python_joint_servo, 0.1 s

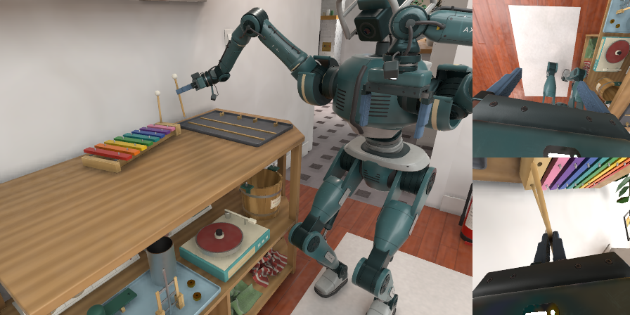R joints 150 34 109 98 124 58 53, 343 -742 195, 81 -49 -32, 55 83 11, 7. L joints 135 50 -105 112 124 -98 61, 364 202 250, 0 0 -100, 0 -100 0, 110. Torso joints 262. Base. Camera 1038 483 476, -58 -71 -41, -76 65 -4
right.servo_j([2.610, 0.596, 1.905, 1.716, 2.158, 1.009, 0.927])
right.gripper.move(0.007)
left.servo_j([2.357, 0.866, -1.837, 1.956, 2.160, -1.708, 1.064])
left.gripper.move(0.110)
torso.move(0.262)
base.move(0.000, 0.000, 0.000)

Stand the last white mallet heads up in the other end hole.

right.servo_j([2.560, 0.624, 1.999, 1.725, 2.345, 1.073, 0.705])
right.gripper.move(0.000)
